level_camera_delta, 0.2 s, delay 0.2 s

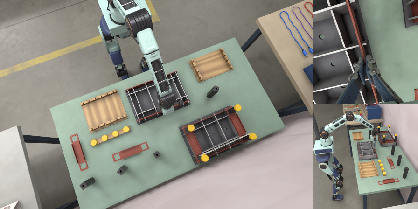R 66 1152 225, 0 100 0, 37 0 -93, 3. Base. Camera 2031, 2 98 22, 100 -2 0

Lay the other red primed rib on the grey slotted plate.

R500505500500500499497
